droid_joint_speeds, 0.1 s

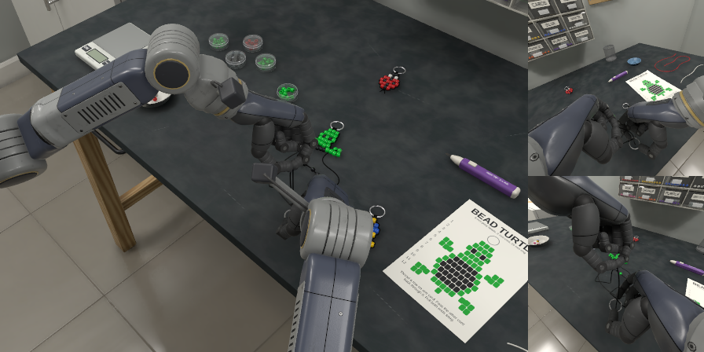R joints 29 27 -58 94 36 -63 28, 495 15 49, -13 48 -87, 97 26 0, 10, tips 18 29 107, 18 64 109, 6 44 67, -10 41 60, -21 40 55. L joints 34 43 -61 98 45 -72 33, 518 34 120, -11 -41 -91, -97 26 0, 0, tips 17 -41 107, 19 -51 107, 7 -45 63, -10 -43 56, -22 -42 51. Torso joints 513. Camera 130 -332 711, 45 49 -75, 71 -70 -4

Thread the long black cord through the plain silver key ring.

[-0.01, 0.01, 0.01, 0.02, 0.00, -0.02, 0.02, 1.00, 0.000, 0.000, 0.000, 0.000, 0.000, 0.000, 0.000, 0.000, 0.000, 0.000, 0.000, 0.000, 0.000, 0.000, 0.000, 0.00, 0.00, 0.00, 0.00, 0.00, 0.00, 0.00, 1.00, 0.000, 0.000, 0.000, 0.000, 0.000, 0.000, 0.000, 0.000, 0.000, 0.000, 0.000, 0.000, 0.000, 0.000, 0.000, 0.000]
